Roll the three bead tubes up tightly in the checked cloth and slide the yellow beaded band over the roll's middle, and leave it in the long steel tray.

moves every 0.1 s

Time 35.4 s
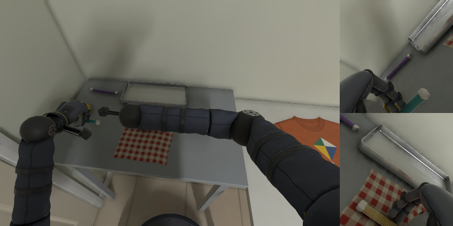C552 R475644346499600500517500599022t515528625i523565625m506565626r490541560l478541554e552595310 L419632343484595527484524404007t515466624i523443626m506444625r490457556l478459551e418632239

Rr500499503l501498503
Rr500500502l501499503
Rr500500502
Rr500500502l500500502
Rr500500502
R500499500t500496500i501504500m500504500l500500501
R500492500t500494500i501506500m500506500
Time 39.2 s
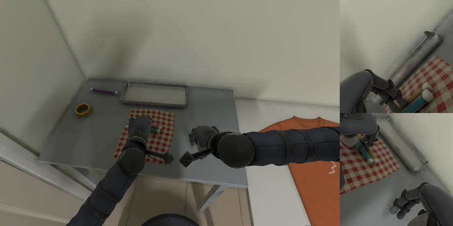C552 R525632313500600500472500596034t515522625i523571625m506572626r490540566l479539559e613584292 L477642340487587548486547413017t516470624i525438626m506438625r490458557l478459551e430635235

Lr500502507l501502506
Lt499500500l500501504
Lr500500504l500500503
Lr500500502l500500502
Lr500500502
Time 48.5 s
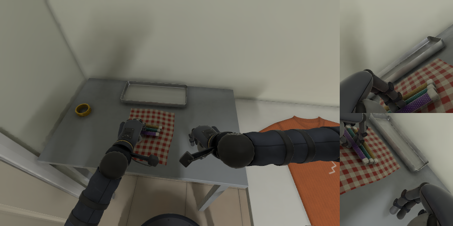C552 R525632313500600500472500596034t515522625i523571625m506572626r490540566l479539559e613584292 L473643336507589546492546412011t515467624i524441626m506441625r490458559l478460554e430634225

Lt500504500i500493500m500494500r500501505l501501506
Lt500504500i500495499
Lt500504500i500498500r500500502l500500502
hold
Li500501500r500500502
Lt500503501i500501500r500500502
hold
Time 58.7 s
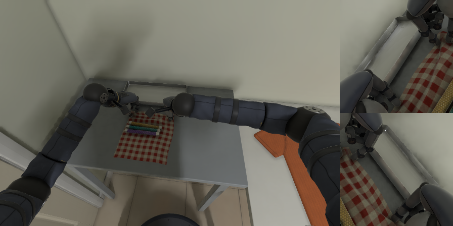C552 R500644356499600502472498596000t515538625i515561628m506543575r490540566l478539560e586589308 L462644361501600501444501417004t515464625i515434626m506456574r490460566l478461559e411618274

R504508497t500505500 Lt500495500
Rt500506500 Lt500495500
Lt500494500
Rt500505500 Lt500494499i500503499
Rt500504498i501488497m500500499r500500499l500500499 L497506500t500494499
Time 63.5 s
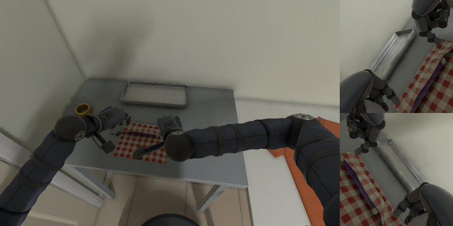C552 R497637329503598519472482594017t515524624i515570625m506544574r490540566l479539560e584594306 L457636335502598519445518418017t515475624i515430625m506457574r490460566l479461560e398620247

R495492476494500501500e494502501 L495495473492491500500
R493496470490500501500e491506500 L495498470490489500500
R492500469488500501500e490508499 L496501470488488501500
R494501474490500501500e492507498 L496502475490489501500
R495501481492500501500e495506498 L497502481492492500500
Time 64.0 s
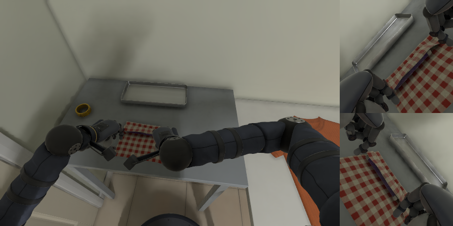C552 R494636313501600502472498596017t515524624i515570625m506544574r490540566l479539560e580597306 L454636320500600502463502407017t515475624i515430625m506457574r490460566l479461560e398621241

R498501489e497503499 L498501489495496500500
hold
R500500500
hold
hold
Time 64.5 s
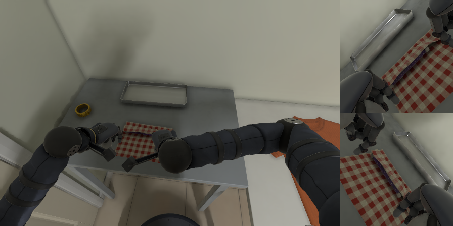C552 R493636311500600500472500596017t515524624i515570625m506544574r490540566l479539560e579597305 L454636318500600499465499406017t515475624i515430625m506457574r490460566l479461560e398621240

R500503501 L501503501
R500506501 L501507502
R500510501 L501510502501500501500
R499512501 L501512503
R500512501 L501512502
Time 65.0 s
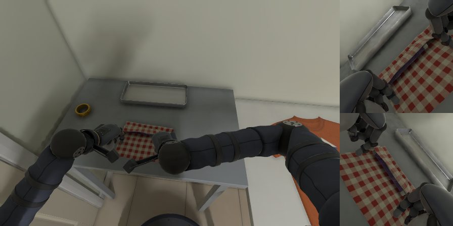C552 R493641312500600500472500596017t515524624i515570625m506544574r490540566l479539560e579599304 L454641319499600500465499407017t515475624i515430625m506457574r490460566l479461560e399622239

R500512501 L500512501
R500510500 L500510500
R500507500 L501507500
L500504500
R500501500
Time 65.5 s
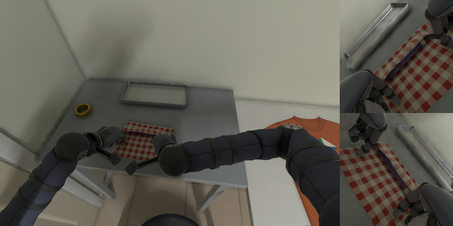C552 R493645312500600500472500596017t515524624i515570625m506544574r490540566l479539560e580601303 L454644320499600500464500407017t515475624i515430625m506457574r490460566l479461560e399622237

Rt500501500i500498500 Li500500501
Rt500506499i500494499m500500498r500501498l500500498
Rt500510498i501489498m500500497r500500497
R500502500i501491498m500500497r500500497l501500497 L500503500500500500500
R500503500t500504500i500496499m500500497r500500497
R500503500t500499501i500501501m500500497r500500497l501500497
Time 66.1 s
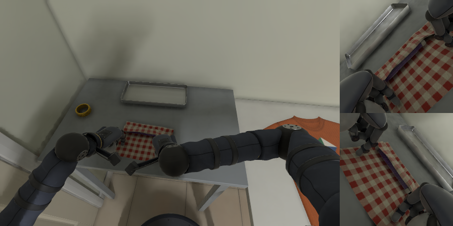C552 R493645313500600500472500596003t515533622i516561623m506544570r490540562l479539557e580601303 L454644320500600501464501407016t515475624i515431626m506457574r490460566l479461560e399622237

R500504500t500497501i500502501m500500497r500500497 L500504500
Rr500501498l500501498
R500504500499500500500t500497501m499500500r499501500l499501500
Rt500496501i499503501m500500502r499501502l500501501 L499505500
Ri499504501m500500503l500500502
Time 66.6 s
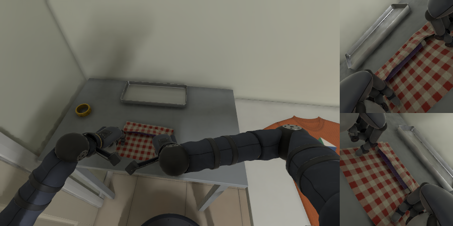C552 R493645313500600500472500596004t515533623i516560624m506543569r490541561l479540555e580601303 L454644320500600501464501407016t515475624i515431626m506457574r490460566l479461560e399622237

Rm500500503r500500502 Lt501500500i501498500
Rr500500502l500499502
Rt500497501i500503501m500500502r500500502 Lt500497500i500504500
R500505502t500502500i500498500m500500501r500500501 L501504502498501500500t500496500
R499505505t501507499i501494499m500500498r500500498l501501498 L502504505i500505500
R499505506t501510498i501491498m500500497r500500497 L502505505498500500500t500496500i500506500
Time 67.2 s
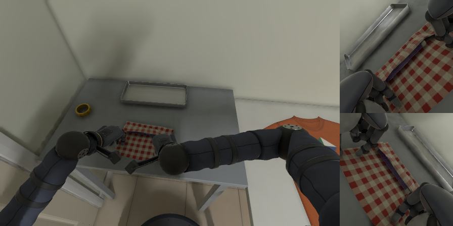C552 R493645313500600500472500596003t515533623i516559624m506543571r490541563l478539557e580601303 L455644321500600500464500407011t515472624i515435625m506457574r490460566l479461560e399623239

R499504506t501510498i501492498m500500497l501501498 L501505504t500496500i501505500
R499504505t501507498i501494498m500500497r500500497l500500498 L501505503t500496500i501504500
R499504505t501506499i501495499m500500497l500500498 L501505503t500496500i501504500
Rm500500497r500501497l500500498 L501505503t500495500
R499504504t501507498i501495498m500500497r500501497l500501498 L501505503t500494500i500504501
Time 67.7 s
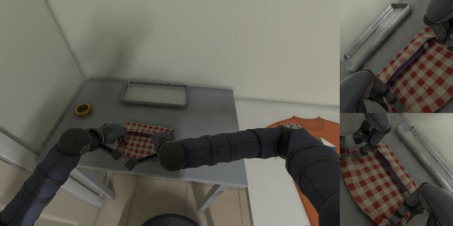C552 R492645315500600499472500596000t516539622i517553623m507543566r490541559l478540553e580600304 L455644323500600499464499407006t515470625i516442625m506457574r490460566l479461560e401623241

R499505505t501508498i501493498l500501498 L501505503t500493499i500504500
Rm500501498r500501498 Lt500491499i500505500
Rl500501499 L500505502t501493499i501505499
R501505503t501509497m500501499r500501499
Rt501510497i501493497 Lt501495500i501504499
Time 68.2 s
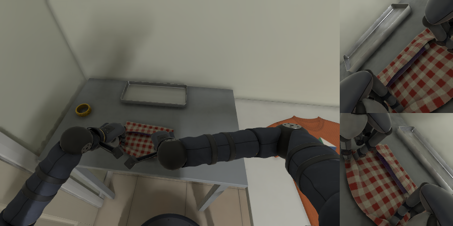C552 R492645316500600499472501596000t516539623i517553623m507545563r490542556l478542551e579600304 L456644324500600500464500407000t515463625i517448626m506457574r490460566l479461560e401623242

R501504502 Lt500494500
Lt500494500
Ri501492497 Lt500498499i500505498
Lt501492497i501506498r500500499l500500499
Lt502487495i502512496m500500497r500500497l500500498
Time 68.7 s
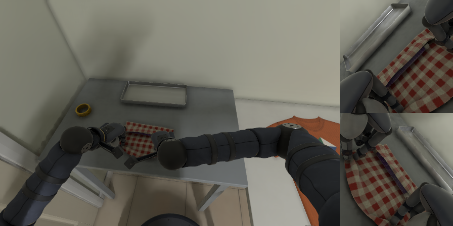C552 R492645316500600499472500596000t516539623i517553624m507545563r490543556l478542551e579600304 L456644324500600499464499407000t515462625i517448626m506457574r490460566l479461559e401623242

Lt502481494i503516494l500500497
R501505502 Lm500500497r500500497l501500497
Lm500500497r500500497
Lm500500497r500500497l501499498
Li500516493m500500497r500500497l500500498
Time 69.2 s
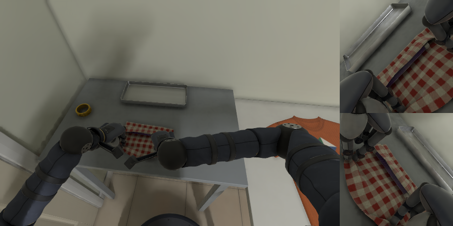C552 R492645316500600500472500596000t516539623i517553624m507545563r490543556l478542551e579600304 L456644324500600499464499407000t515461625i519448626m506456569r490460561l479460555e401623242

R501501504 L500501502t501482493m500500497r500500497l500500498
R502494507 L500495505m500500497l500500498
R502486509t501510497 L501488509m500500497r500499497l500499498
R503481509 L501483510m500500497l500499498
R503481511 L501483511m500499498
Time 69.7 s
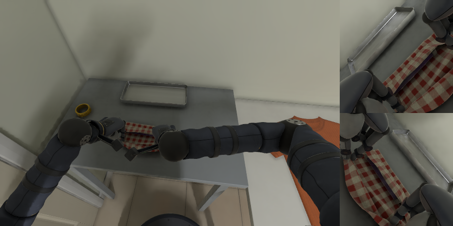C552 R493639320500600499472501596000t516539623i517554624m507545563r490543556l478542551e580598305 L456639327500600499464499407000t515460625i519448626m506456564r490459557l479459552e402623246

R503483513499500500500i502491497 L502485514498500500500m500499498r499499499l500499499
R503485515498500500500 L502488517497500500500m500499499l500499499
R503488518497500501500 L501489518496500501500r500499499
R503490519496500501500t501511496i501490496e505488505 L501491516495500501500r500498499
R504491518495500501500e505488505 L501495515495500501500
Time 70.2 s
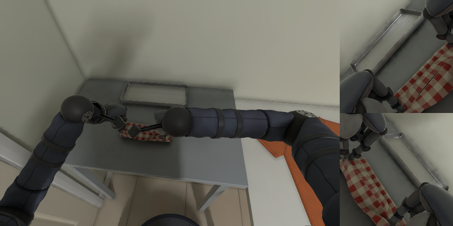C552 R495632328499600494472506596000t516539623i517553624m507545563r490543556l478542551e583592307 L457633335499600492464492407000t515460625i519448626m506455563r490457556l478458551e405621260

R503495517495500501500 L500499514494500501500
R503500516494500501500 L501501513493500501500
R503503515493500501500 L501503512493500501500
R502505514493500501500 L500504511494500501500
R502505514493500501500 L500504510494500501500
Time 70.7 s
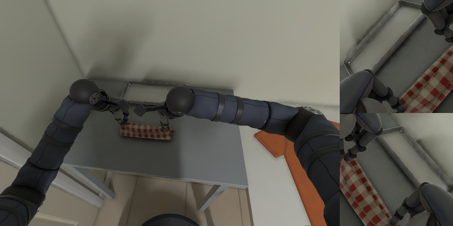C552 R496632336498598481472517594000t516539623i517553624m507545563r490543556l478542551e584589308 L457634342497598479464479409000t515460625i519448626m506455563r490457556l478458551e409618270

R501506513493500501500 L500504510493500501500
R501508512492500502500 L500506510493500501500
R501511511492501502500 L500508509494500501500
R502513511494501501500 L501509509494500501500
R501513510495500501500 L501511509495500501500
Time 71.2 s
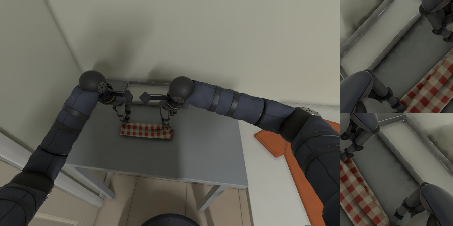C552 R496638342495595468472529591000t515539623i517553624m507545563r490543556l478542551e582590308 L457638346495594467464467413000t515460625i519448626m506455563r490457556l478458551e413616278

R501512509 L501510508497500501500
R502510508499500500500 L501508506
R502506505 L501505504
L501503502
hold
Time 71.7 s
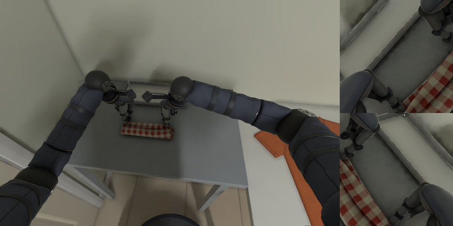C552 R497641345495594466472531591000t515539623i517553624m507545563r490543556l478542551e581591308 L458641349494594465465465413000t515461625i519448626m506455563r490457556l478458551e415615280

hold
hold
hold
hold
hold
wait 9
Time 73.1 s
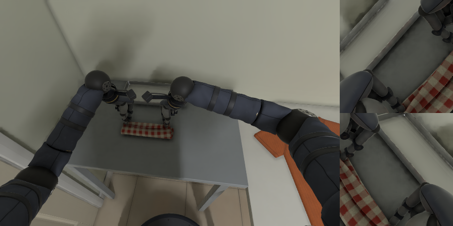C552 R497641345495594466472531591000t515539623i517553624m507545563r490543556l478542551e581591308 L458641349494594465465466413000t515461625i519448626m506455563r490457556l478458551e415615280

hold
hold
hold
hold
hold
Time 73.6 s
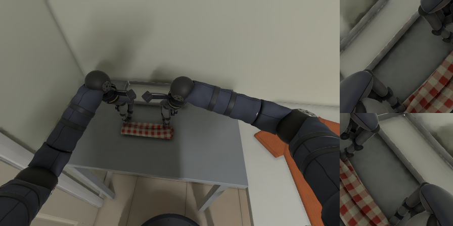C552 R497641345495594466472531591000t515539623i517553624m507545563r490543556l478542551e581591308 L458641349494594465465465413000t515460625i519448626m506455563r490457556l478458551e415615280

Lt501486496i500512496
Lt501486495
Lt501487496i500511496
Lt502486495i501513495
Lt502487496i501511496
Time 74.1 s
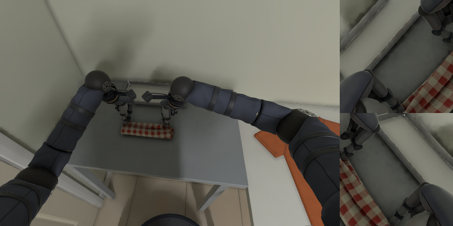C552 R497641345495594466472531591000t515539623i517553624m507545563r490543556l478542551e581591308 L458641349494594465465466413000t514461625i517448626m506455563r490457556l478458551e415615280

Lt502488496i501510496
Lt502490497i501508497
Lm500500501r500500501l500500501
Lt502490497i501509497
Lm500500502r500501501
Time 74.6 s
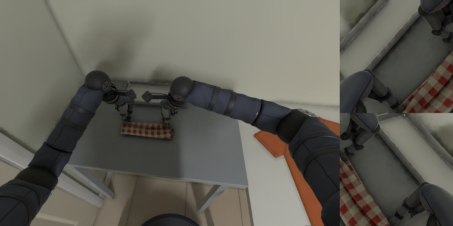C552 R497641345495594466472531591000t515539623i517553624m507545563r490543556l478542551e581591308 L458641349494594465465465413000t513460625i516447626m506455564r490457557l478458552e415615280

R500500500
Lr500500501l501501501
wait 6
Lt502489497
Li502510497r500500499l500499499
Lm500500499
Li502511496
Lt502488496
Li501511496m500500499r500499499l500500499
R500500501t501510497i502492497 Lt502489496i501510496r500500499
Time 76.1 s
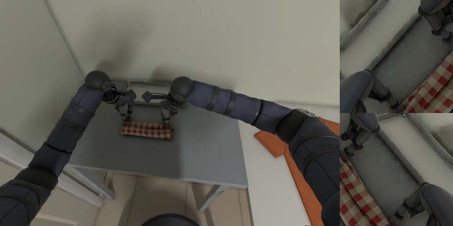C552 R497641345495594466472531591000t515539623i517553624m507545563r490543556l478542551e581591308 L458641349494594465465465413000t513460625i516447626m506455564r490457557l478458551e415615280

R500500504t500501499i500500499m500499503r500500503l501498502 L500501503t502498498i500501499m500501503r500501502l501501502
R500500507502500500500t500490501i499510501m500499507r500499504l501497504 L501501505502500500500t502510499i499488500m500500506r500502507l501502507
R500500507506500499500t499485501i498515501m500499510r500498508l501498507 L502500506506500499500t502515500i499484500m500501506r500501505l500502505
R500501506510500498500t499486501i498514501r500499504e502497501 L502499506510500498500t501515500i499484500m500500503
R499501506512500498500m499500505 L502499507513500498500t500508500i499492500m500500502r500500502l500500502
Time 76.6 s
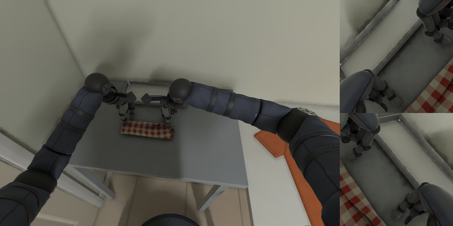C552 R497642349497597476472522594015t515526624i515568625m507543573r490541563l479539558e581591309 L458641352496597476464476410016t515474624i515431626m506456570r490459562l478461557e415616278

R499501508513500498500r500500502l500500502 L503500509514500498500m500500502
R499502509514500498500m500500501 L503501510514500498500m500500502
R499503510513500498500 L503502510512500498500m500500502r500500502l501500501
R499503510510500499500r500500502 L504502511510500498500m500500502
R499501509506500499500 L503501511507500498500m500500502l500500501
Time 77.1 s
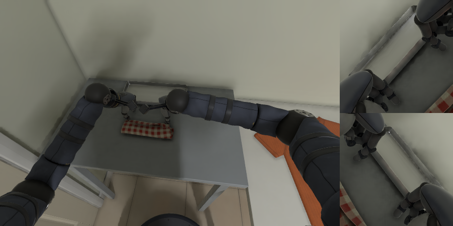C552 R496643355500600498473502596017t515524624i515570625m506543574r490541565l479539560e581592308 L460642359500600498464498407017t515476624i515430626m506456573r490459565l479461559e414619273

R501498509503500499500 L502499510r500501501
R501493508501501500500 L502494508501500500500m500500501
R501486505500504500500 L502488504501499502500
R498480500500507500500 L499482502501498503500
R491477495501510500500 L494476500502498505500
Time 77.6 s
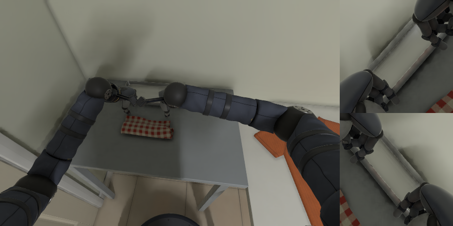C552 R496636358500600500480500598017t515524624i515570625m506543574r490541566l479539560e579590309 L460636362497600500465499406017t515476624i515430626m507456574r490460566l478461559e415618276

R482480490501513500500e476496508 L485476499503497507500
R472489484500515500500e465499508 L475486497504497509500
R466497479500515499500 L470494496504497509500
R464501477500514499500 L475498495502497508500
R467501479500513500500 L484498497501498505500
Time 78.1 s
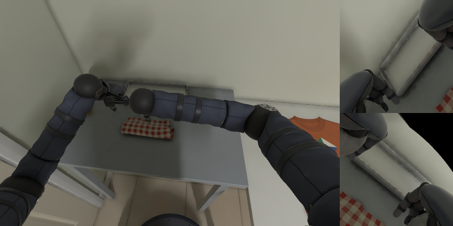C552 R480632348500600500507500600017t515524624i515570625m506543574r490541566l479539560e561591312 L448630361482598506471500404017t515476624i515430626m507456574r490460566l478461559e409615275

R475500484500511500500 L493500499
R484500489500507500500 L499500500500500501500
R492500495
R498500499
hold
hold
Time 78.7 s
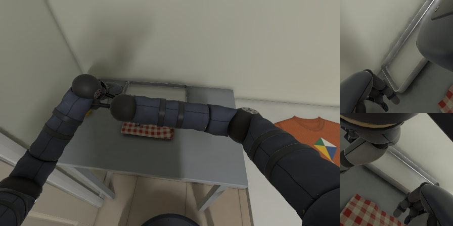C552 R473632344500600500516500599017t515524624i515570625m506543574r490541566l479539560e550593311 L446630360480598506471500404017t515476624i515430626m507456574r490460566l478461559e407615274

Le505504498
Le517512496
Le528518495
Le532518495
Le534516495
